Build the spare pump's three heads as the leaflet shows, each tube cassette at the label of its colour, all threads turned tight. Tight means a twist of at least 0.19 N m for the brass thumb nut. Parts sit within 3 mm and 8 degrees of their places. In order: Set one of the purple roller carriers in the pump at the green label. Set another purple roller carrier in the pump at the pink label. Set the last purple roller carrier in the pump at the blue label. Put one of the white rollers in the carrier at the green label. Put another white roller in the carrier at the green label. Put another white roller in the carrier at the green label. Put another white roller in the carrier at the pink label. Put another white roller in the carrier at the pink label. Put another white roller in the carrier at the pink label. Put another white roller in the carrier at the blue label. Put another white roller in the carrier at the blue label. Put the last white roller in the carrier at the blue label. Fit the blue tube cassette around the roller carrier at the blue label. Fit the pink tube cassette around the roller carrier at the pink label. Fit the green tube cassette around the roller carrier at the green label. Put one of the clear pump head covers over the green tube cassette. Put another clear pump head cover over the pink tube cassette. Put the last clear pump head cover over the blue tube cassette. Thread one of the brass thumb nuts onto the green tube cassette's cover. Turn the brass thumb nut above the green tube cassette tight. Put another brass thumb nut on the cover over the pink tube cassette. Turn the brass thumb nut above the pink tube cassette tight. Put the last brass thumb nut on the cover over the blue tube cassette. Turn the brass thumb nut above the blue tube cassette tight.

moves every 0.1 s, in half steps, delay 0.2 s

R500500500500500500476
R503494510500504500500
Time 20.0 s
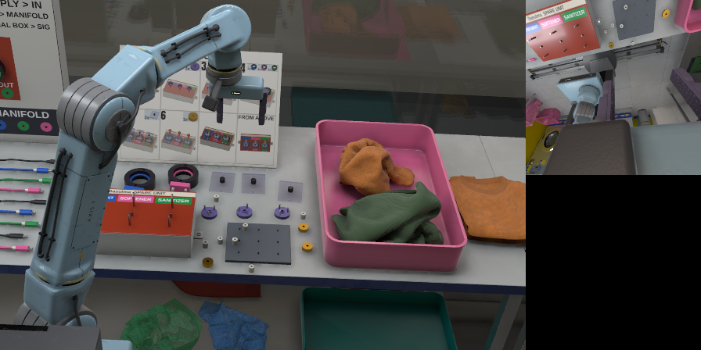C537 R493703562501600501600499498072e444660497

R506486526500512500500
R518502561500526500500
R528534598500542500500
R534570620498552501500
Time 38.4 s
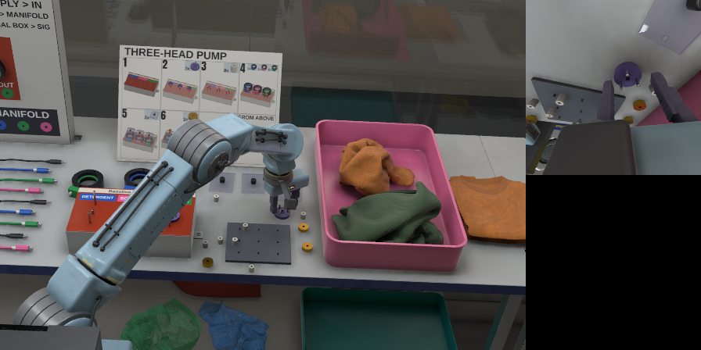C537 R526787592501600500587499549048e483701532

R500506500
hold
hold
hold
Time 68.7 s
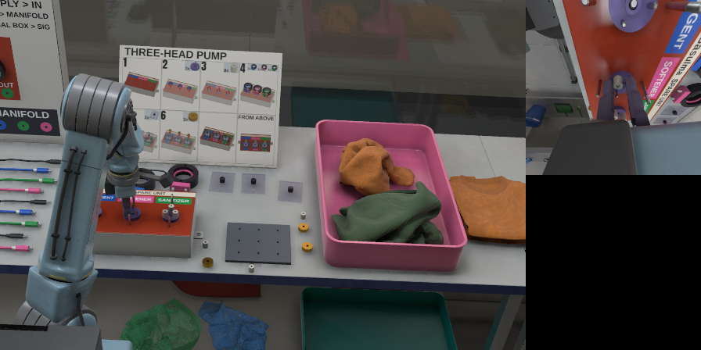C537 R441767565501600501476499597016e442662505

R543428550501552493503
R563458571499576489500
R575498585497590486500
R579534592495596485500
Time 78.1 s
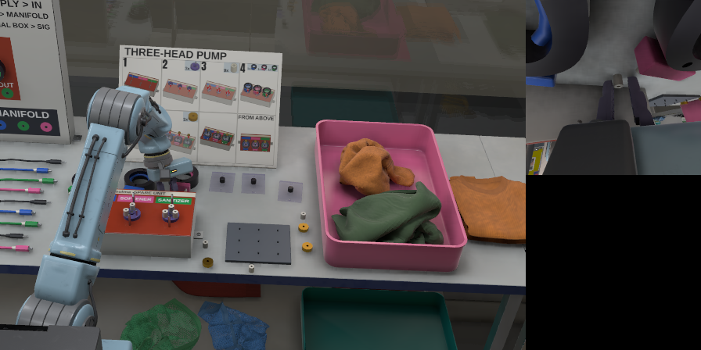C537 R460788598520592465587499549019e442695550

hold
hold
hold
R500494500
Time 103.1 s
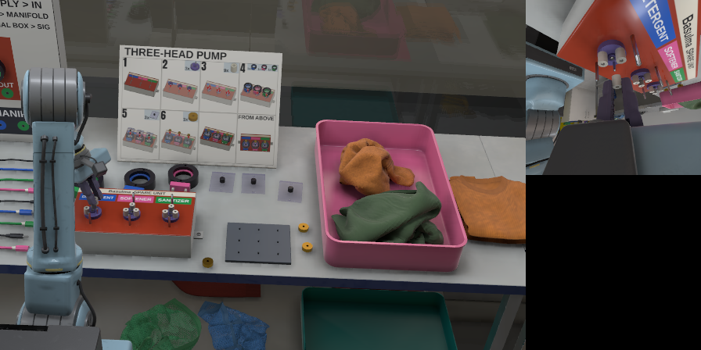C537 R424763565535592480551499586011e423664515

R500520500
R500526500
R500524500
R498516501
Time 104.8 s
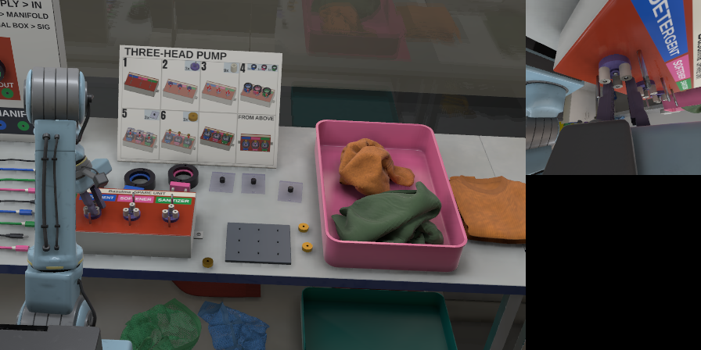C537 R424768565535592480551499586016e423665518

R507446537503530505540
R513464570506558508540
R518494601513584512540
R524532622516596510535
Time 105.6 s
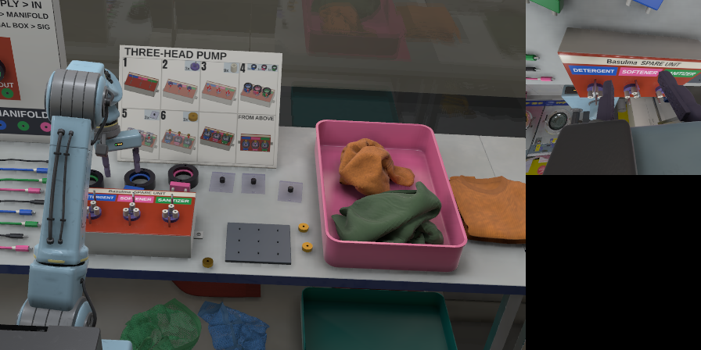C537 R430767597504597476599499513059e430681539

R507552530506524499500
R501522506504508498500
R500508500
hold
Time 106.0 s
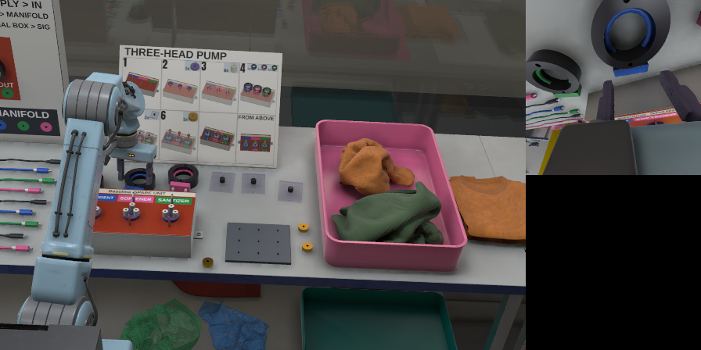C537 R432780608497599483598500481059e431689547

hold
R500506500
R499512498
R498518496
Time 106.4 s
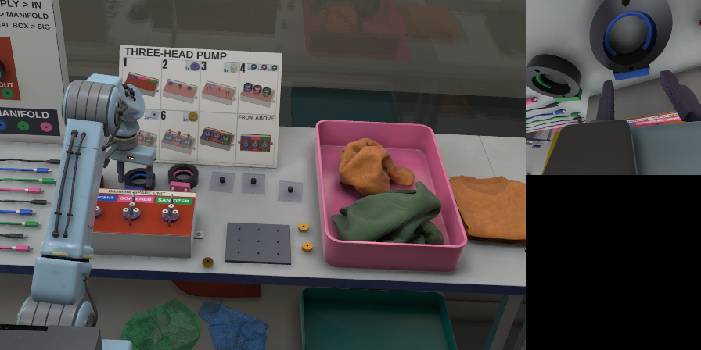C537 R432781608497599484598500480059e431689547

R498522496
R500526496
R500526496
R500520496
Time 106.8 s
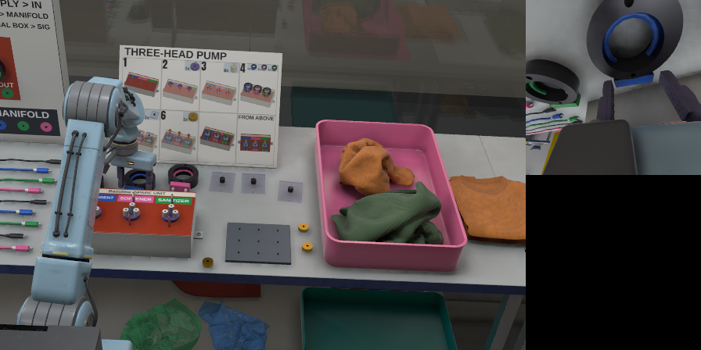C537 R432786608497599484598500480059e431691548

R499514498
hold
hold
hold
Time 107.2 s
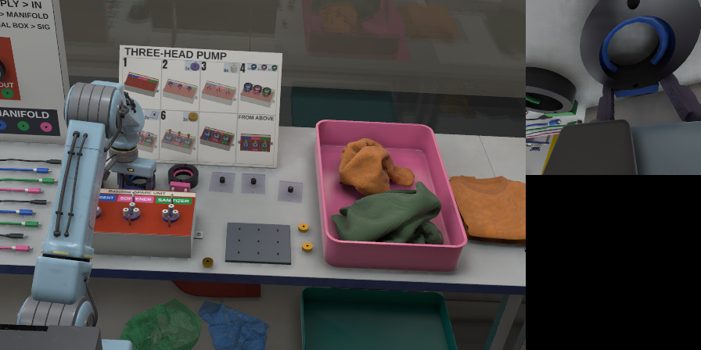C537 R432789607497599484598500480059e432692549

R500500500500500500460
R500500500500500500460
R500500500500500500460
R500500500500500500460
R500500500500500500490
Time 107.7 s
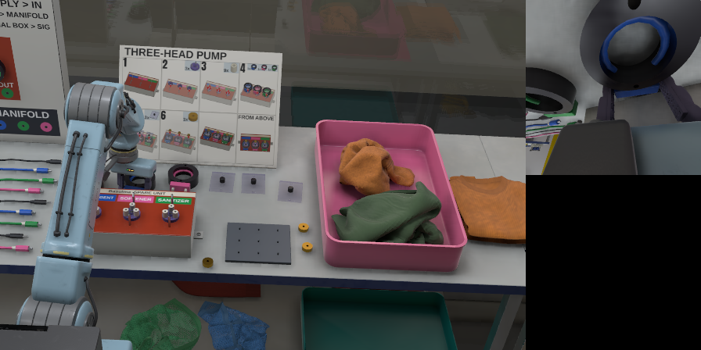C537 R432789607497599484598500480050e432692549

R500500500500500500490
R500492500500500500490
R500476500
R496442488500498500500
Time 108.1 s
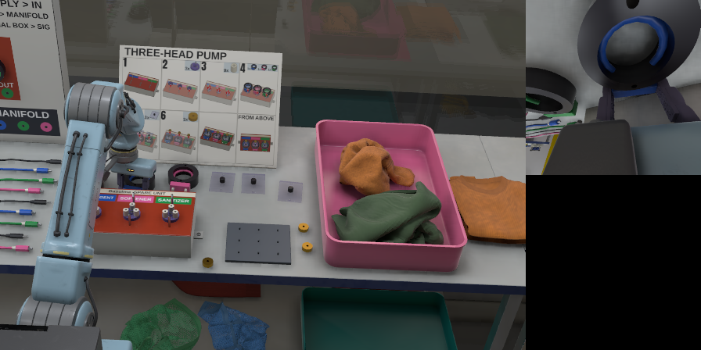C537 R432789607497599484598500480049e432691549

R489402470500496500500
R478378439500494500500
R467376405500490500500
R460400379500486500500
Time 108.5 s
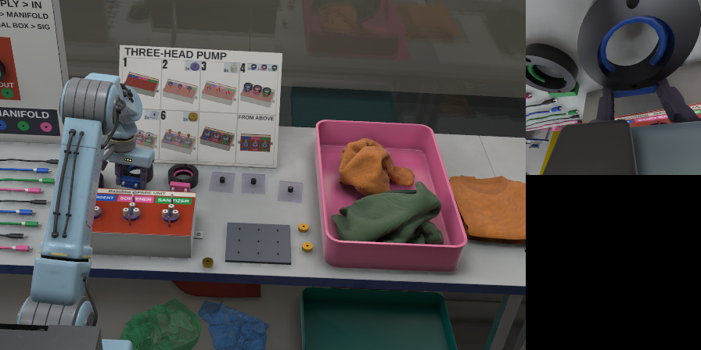C537 R430773602497599484598500482049e430679538

R456438370498486501500
R458480373497486499500
R460510377497488499500
R465522397498490501500
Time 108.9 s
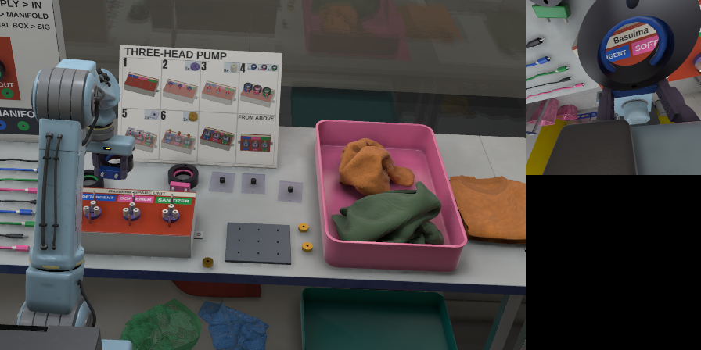C537 R421756577498599484600500492049e425663513

R476522431500492500500
R487516466
R495506487
hold
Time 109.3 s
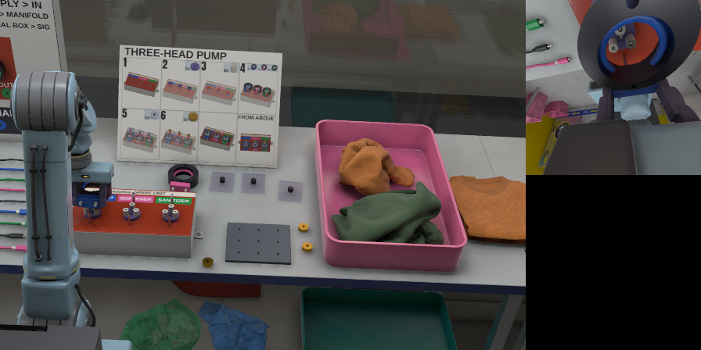C537 R415760557500599483600500498049e423659503

hold
R500508500500498500500
R501516497
R501518497
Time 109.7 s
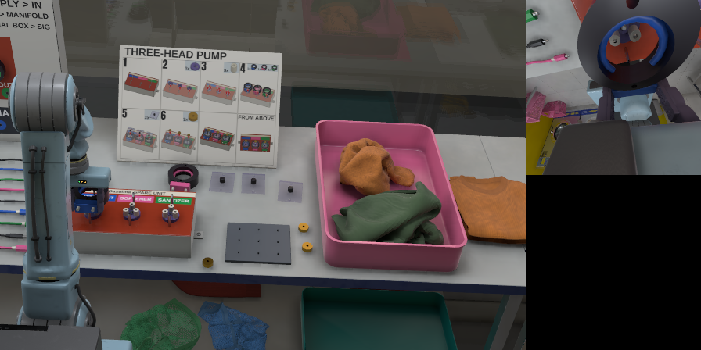C537 R415760557500599483600500499049e423659503

R500516500
R498510501
hold
R502502499
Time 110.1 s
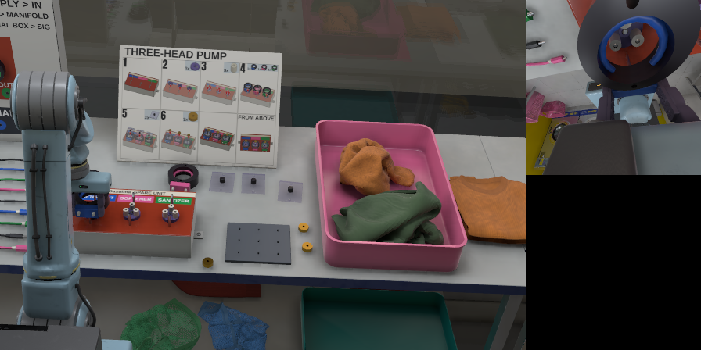C537 R415764556500599483600500499049e423660505

hold
hold
R501500502
R501502502
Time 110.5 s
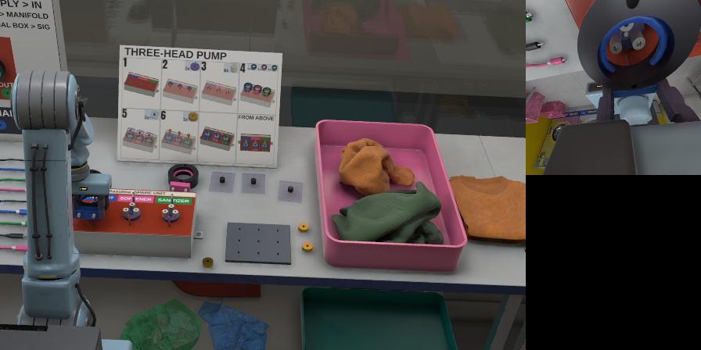C537 R415765556500599483600500500049e423660505

R500502500
hold
hold
R500506500
R500512500
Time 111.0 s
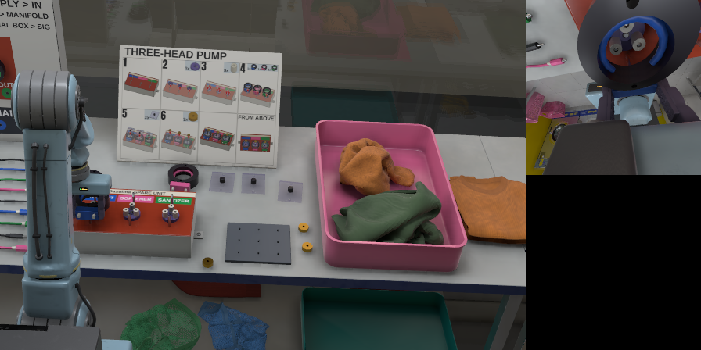C537 R415765556500599483600500499049e423660506

R500516500
R502520499
R500518500
R500512500500500500500
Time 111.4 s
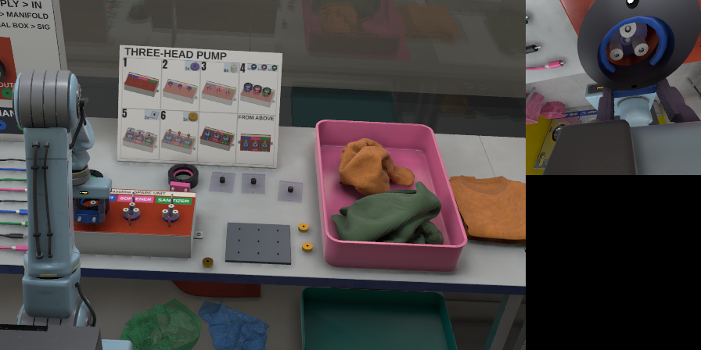C537 R415769556500599483600500500049e423661508

R500506500
hold
hold
hold
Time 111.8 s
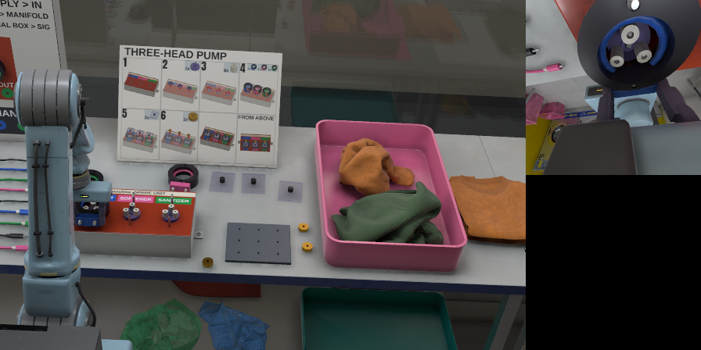C537 R415770557500599484600500500049e423661509

R502500499
R502498499497500499500
R502498499
R502500499
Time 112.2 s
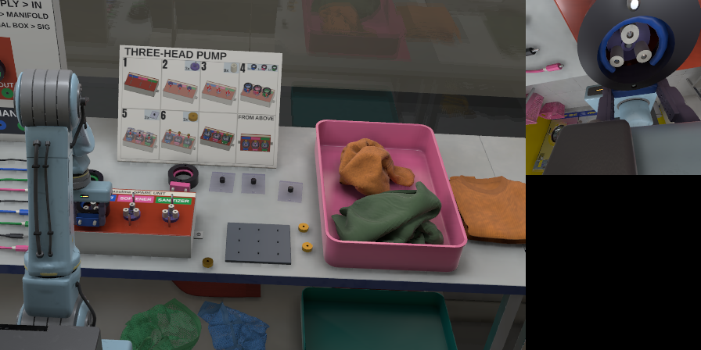C537 R415770556500599483600500500049e423661509

R501500497
R499500498
R497500499
R498500501
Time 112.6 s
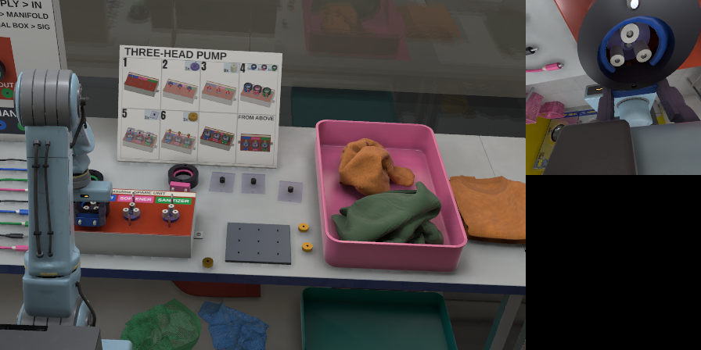C537 R415770556500599483600500500049e423661509

hold
R503500501
R502502499
R500502500
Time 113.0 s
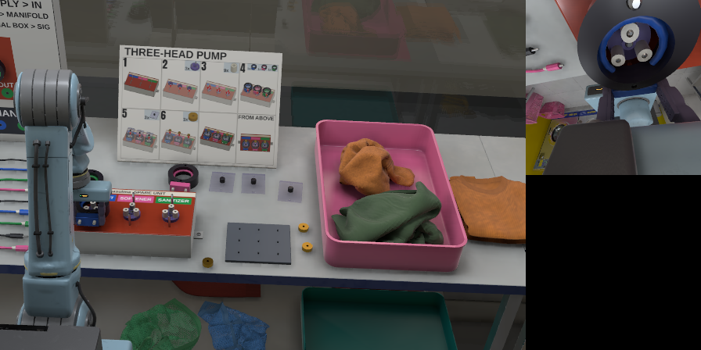C537 R415770556500598483600500500049e423661509

R500504500
hold
R500504500
hold
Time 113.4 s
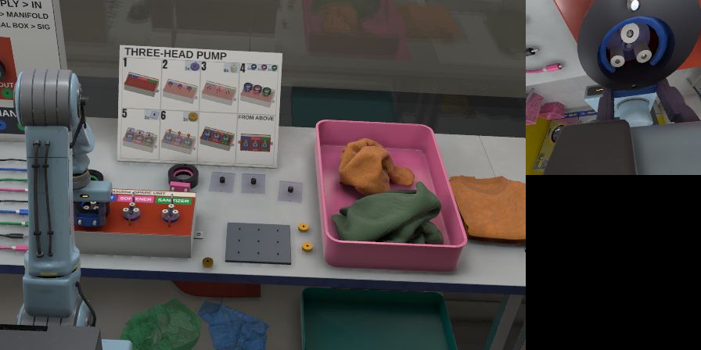C537 R415770557501599483600499500049e423661509

hold
R502500499
R502496499
R502498499
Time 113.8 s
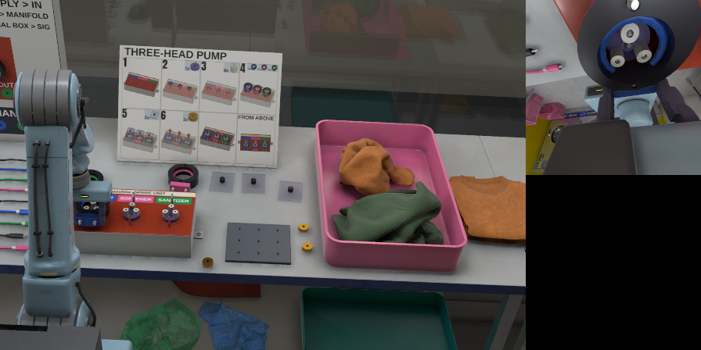C537 R415770556500599483600499500049e423661509

hold
R501500497
R499500498
R497500499
R498500501
hold
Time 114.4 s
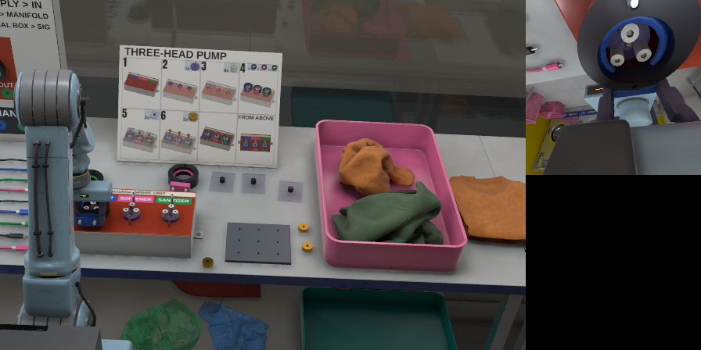C537 R415770556500598483600500500049e423661509

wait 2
R500502500
R500504500
R500504500
hold
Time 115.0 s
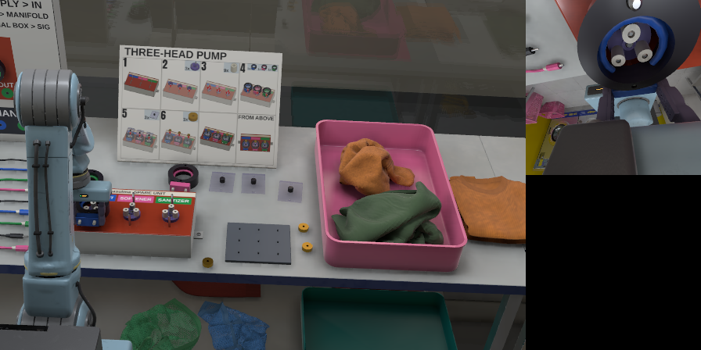C537 R415770556500598482600500500049e423661509

hold
R500506500
R502512499
hold
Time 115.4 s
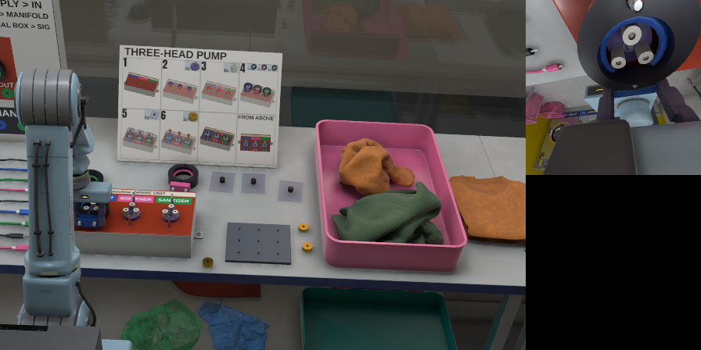C537 R415771556500598482600500500049e423662510

R500502500500500500510
R500500500500500500507
R500500500
hold
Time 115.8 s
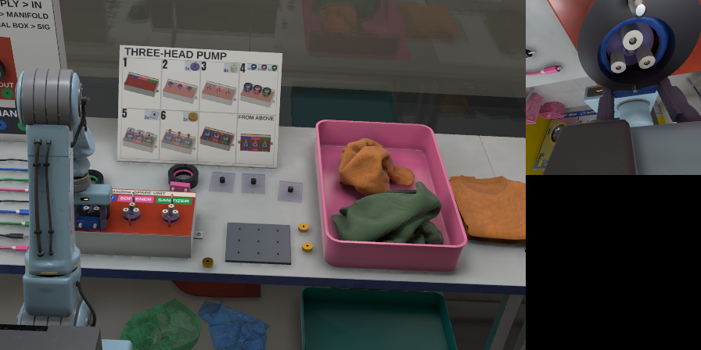C537 R415772556500598482600500500056e423662511

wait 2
R497494499
R497480499
R498462501
R501436502
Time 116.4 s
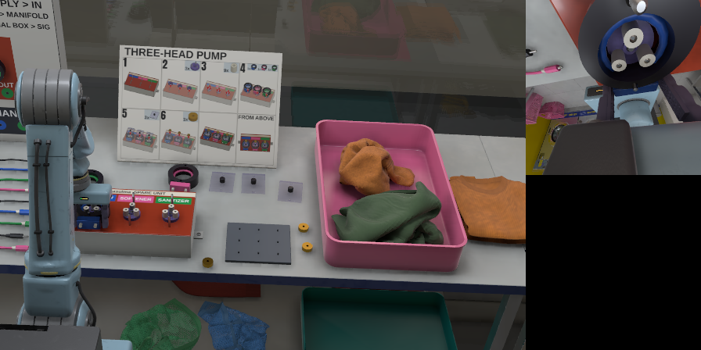C537 R414770556500598483600500500056e423661509

R506422508500500500503
R524444530500502500500
R547476561
R567496587498504501500
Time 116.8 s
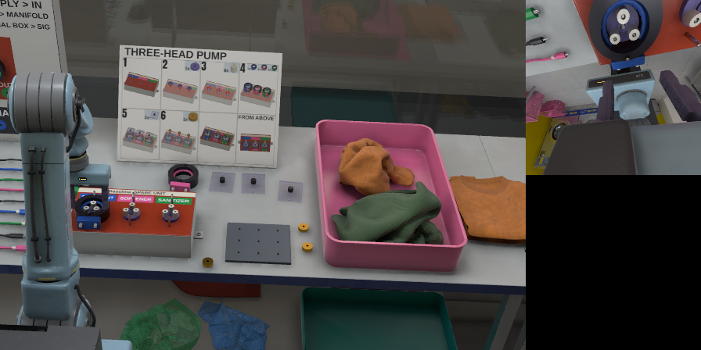C537 R417756559501599483600499499059e423659502

R580502600500506500500
R582512604500506500500e540544583
R582526604500504500500
R583558606503504501500
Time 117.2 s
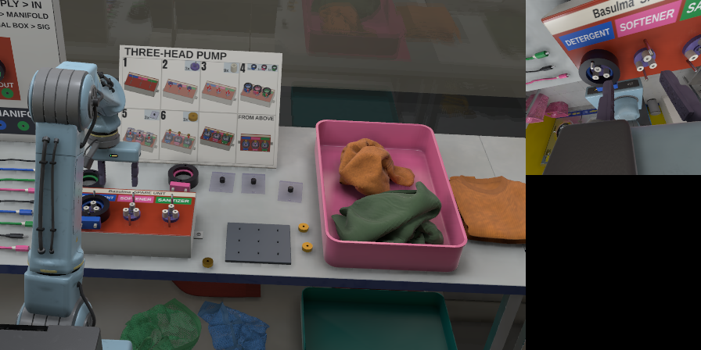C537 R433756580500598482600499496059e430666518

R584588607503506501500
R582598604500506500500
R576590596502506499500
R557564572
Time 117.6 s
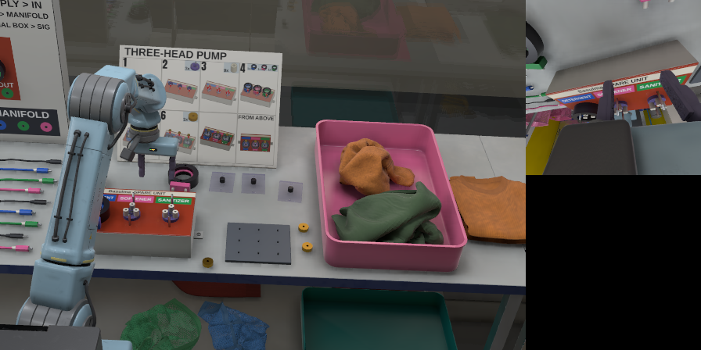C537 R451772603499598482600500492059e440684541

R533532544
R512510519
R503504505
hold
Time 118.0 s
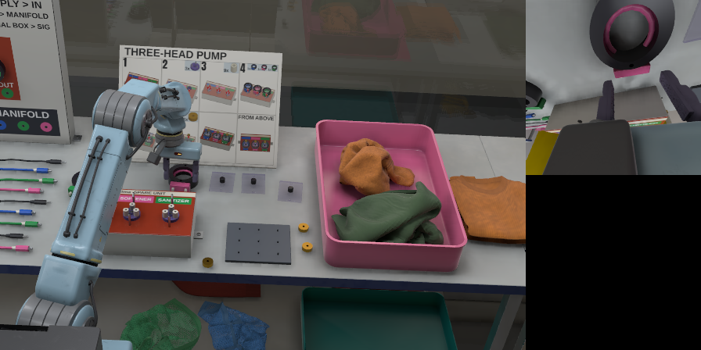C537 R460781613499599483600500491059e445696550

hold
R500504500
R499510498
R499518498
R498524496
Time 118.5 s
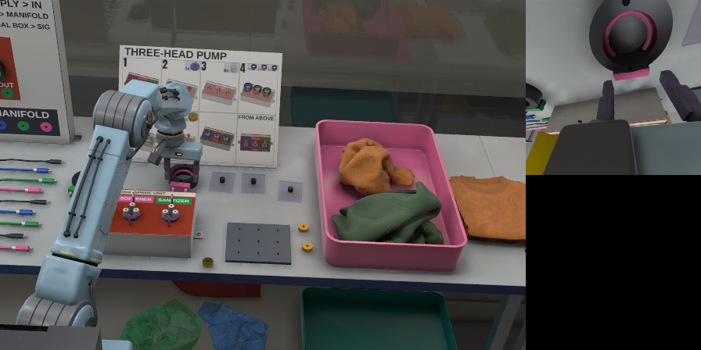C537 R460781613499599483600500491059e445697550

R500526496
R500526496
R500520496
R499512498
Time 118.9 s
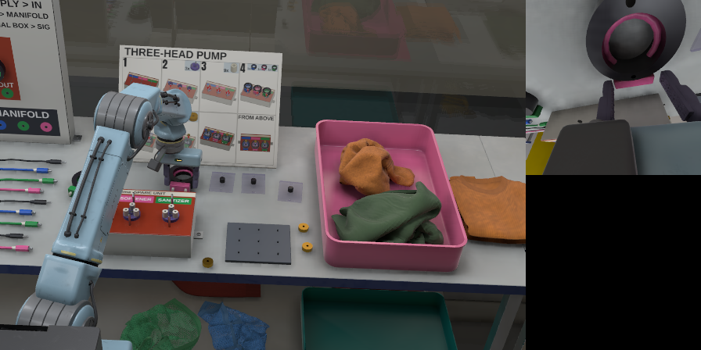C537 R460786613499599483600500491059e445698551

R499506498
hold
R500500500
hold
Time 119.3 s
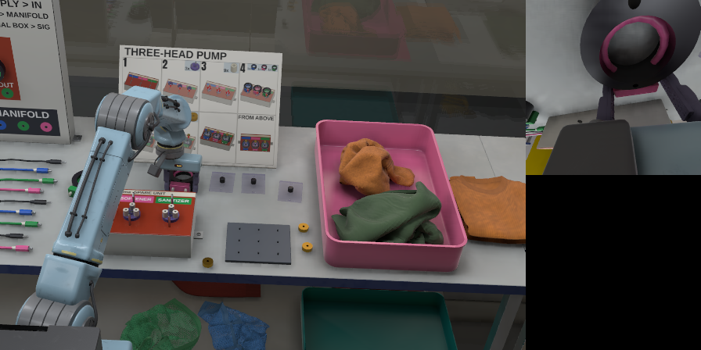C537 R460789612499599483600500491059e445699552

R500500500500502500460
R500500500500502500460
R500500500500500500460
R500500500500500500460
R500500500500500500490
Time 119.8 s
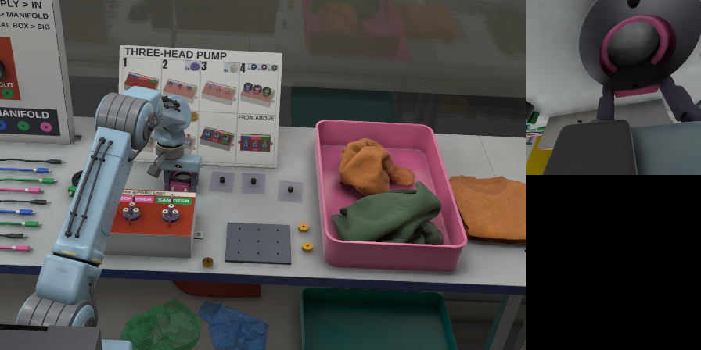C537 R460789612499599483599500490050e445699552

R500500500500500500490
R500496500500500500490
R499482498
R496460488
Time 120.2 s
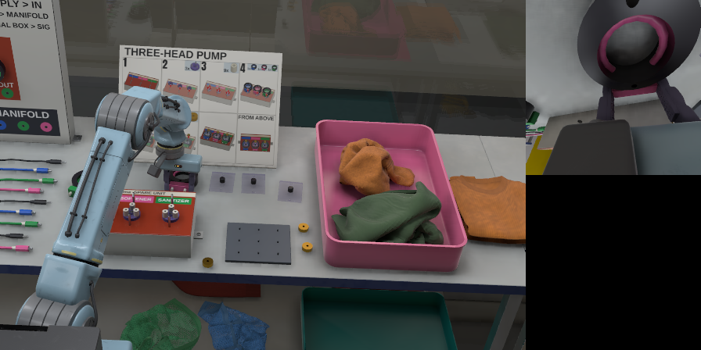C537 R460789612499599483599500490049e445699552

R483420457500498500500
R468386424500496500500
R458378400500494500500
R454390389498494501500
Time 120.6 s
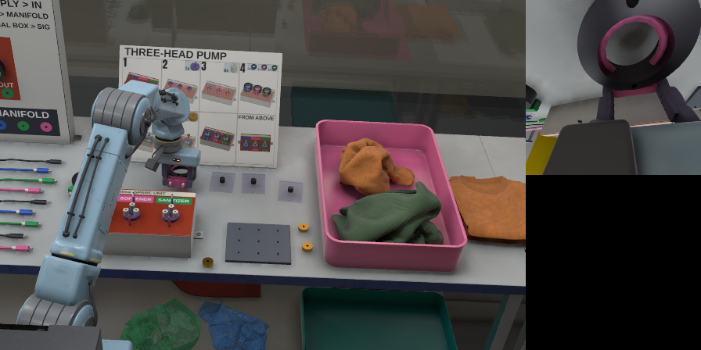C537 R457776606499599484600500491049e442685541

R450422380498494501500
R448462376498494501500
R448494376497494499500
R450514375499494498500
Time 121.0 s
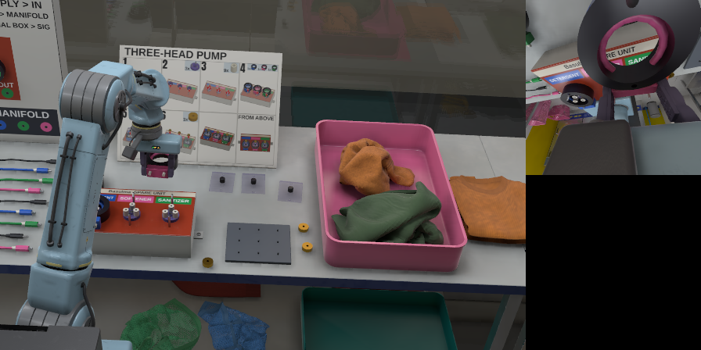C537 R447756581499599484600500495049e434666516

R463522406
R478520444
R489514474498498501500
R495506491
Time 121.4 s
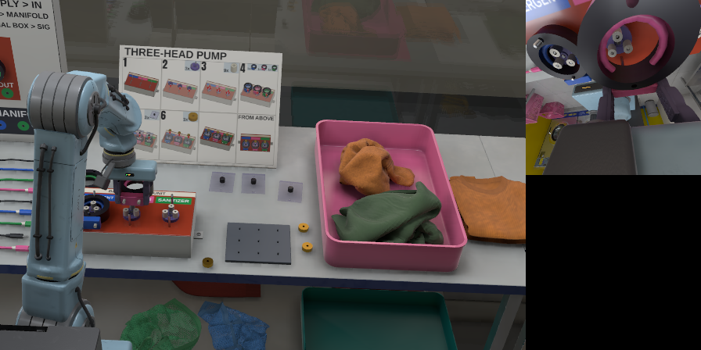C537 R438759558500599484600499498049e429659502

hold
hold
R499506498
R499514498500498500500
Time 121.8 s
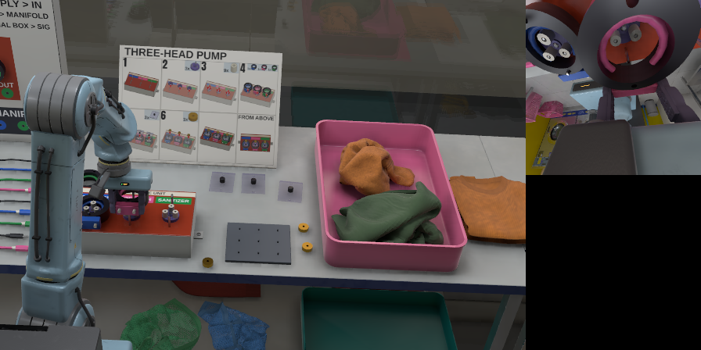C537 R437760556500599483600500499049e429659502

R500516500
R500516500
R500510500
R500504500
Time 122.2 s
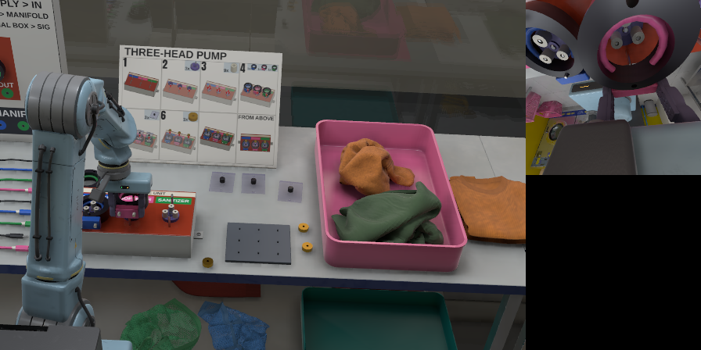C537 R437763556500599483600500500049e430660504

hold
R502502499
hold
R501500502
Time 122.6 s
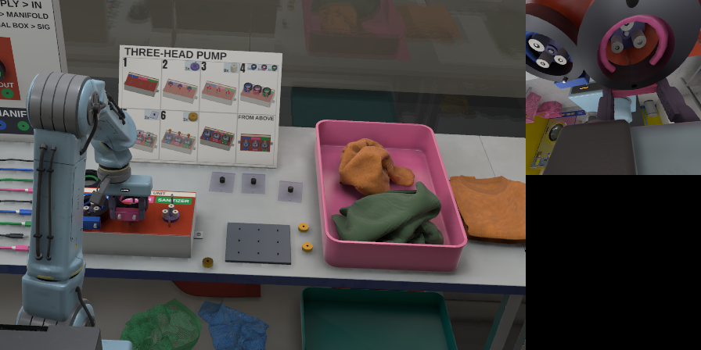C537 R437764556500599483600500500049e430660505

R501502502
R500502500
hold
R500500500
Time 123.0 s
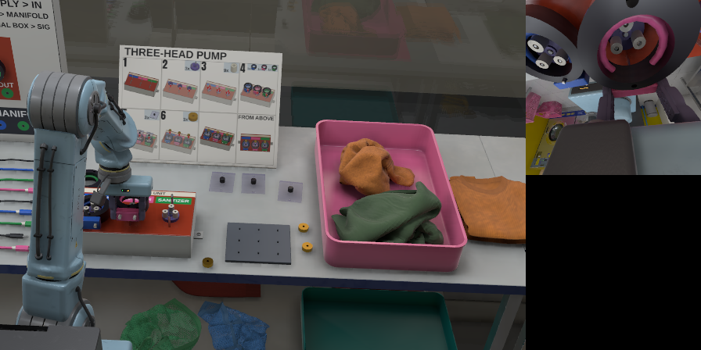C537 R437765556500599483600500500049e430660505

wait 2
R500504500
R500510500
R500518500
R500522500
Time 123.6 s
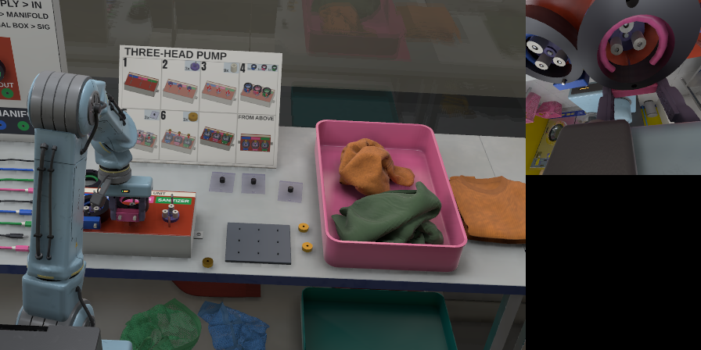C537 R437766556500599483600500500049e430660506

R500518500
R500512500
hold
hold
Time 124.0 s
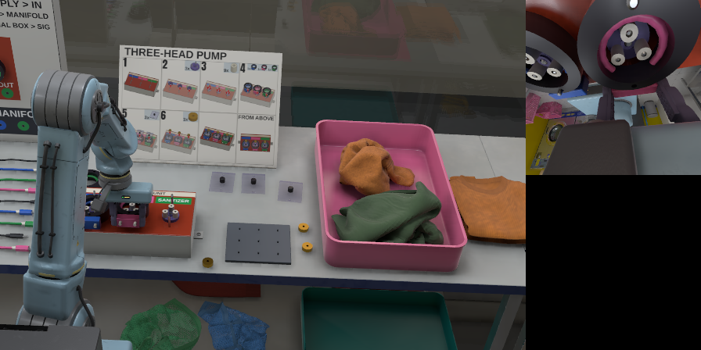C537 R437770556500599483600500500049e431662508

hold
R500506500
R500512500
hold
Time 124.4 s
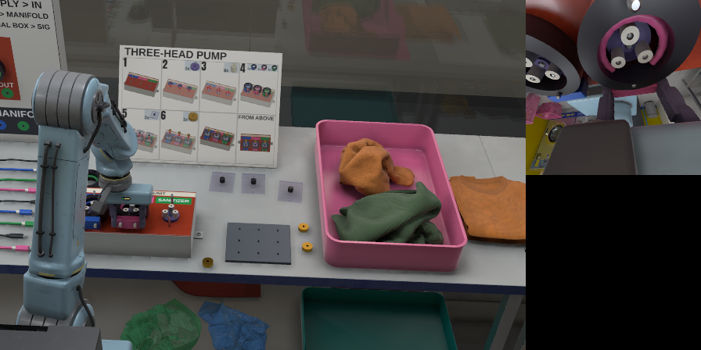C537 R437771556500599483600500500049e431662509

R500502500500500500510
R500500500500500500507
R500500500
hold
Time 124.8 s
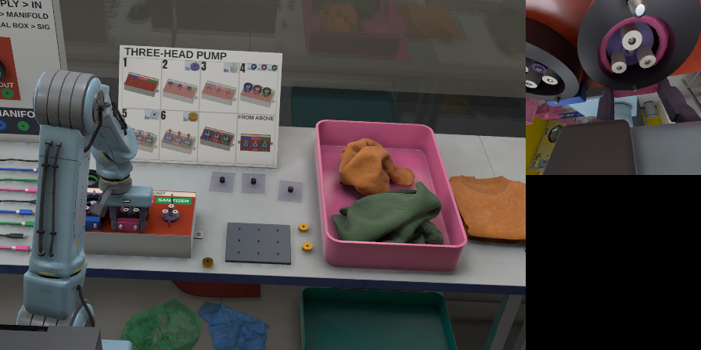C537 R437772556500599483600500500056e431662510

hold
R499498498
R497494499
R498482501
R496464505
